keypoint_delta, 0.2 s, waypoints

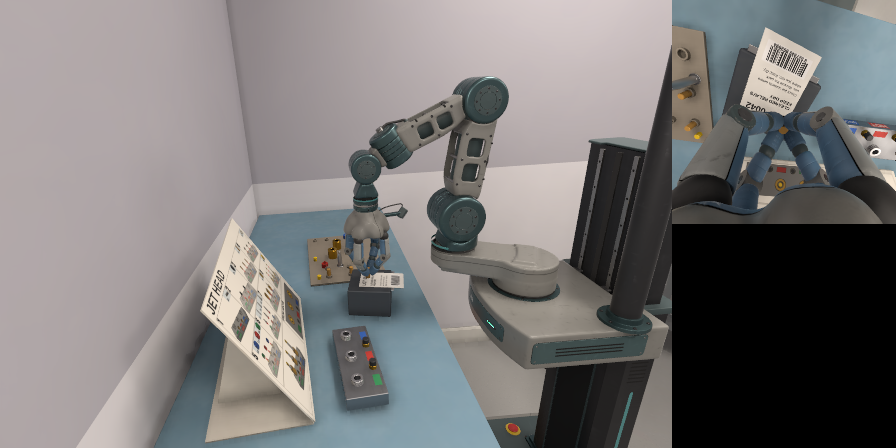R 55 443 844, 0 100 1, -49 1 -87, 7, tips 0 -14 157, 12 0 158, 0 12 157, -13 0 157. Base. Camera 568, -2 35 94, 100 6 0

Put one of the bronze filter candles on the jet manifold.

R490500446497500492503500504t500508496i485500492m500485492r513500493 B500500501
